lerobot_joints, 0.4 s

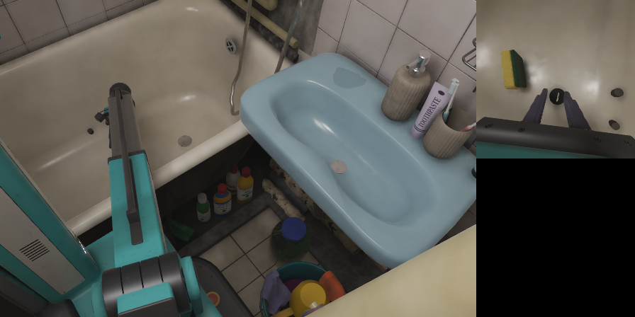R joints -70 69 354 18 -79 62, 238 756 62, -33 -4 -94, -6 100 -2, 40. Torso joints 304. Camera 40 -263 1379, 35 44 -83, 80 -60 2
{"j1.pos": -70.2, "j2.pos": 68.9, "j3.pos": 354.2, "j4.pos": 17.5, "j5.pos": -78.6, "j6.pos": 62.0, "grip.pos": 31, "t1.pos": 303.9}

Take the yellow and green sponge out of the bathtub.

{"j1.pos": -75.4, "j2.pos": 70.6, "j3.pos": 322.0, "j4.pos": 4.5, "j5.pos": -83.7, "j6.pos": 63.8, "grip.pos": 47, "t1.pos": 303.8}
